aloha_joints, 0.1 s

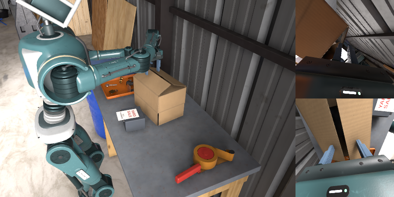R joints 88 -12 -85 48 85 -92 -41, 515 106 1022, 0 1 -100, -98 -19 0, 70. L joints 28 45 -27 79 133 -60 34, 540 207 1012, 34 -94 -10, 49 9 87, 18. Torso joints 455. Base. Camera 56 -945 1609, 31 77 -56, 92 -38 -1
[0.492, 0.785, -0.471, 1.382, 2.325, -1.043, 0.590, 0.16, 1.530, -0.211, -1.491, 0.838, 1.486, -1.606, -0.715, 0.63, 0.455, 0.000, 0.000, 0.000]

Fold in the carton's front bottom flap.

[0.498, 0.808, -0.481, 1.360, 2.361, -1.064, 0.567, 0.16, 1.490, -0.213, -1.511, 0.828, 1.466, -1.573, -0.719, 0.64, 0.455, 0.000, 0.000, 0.000]
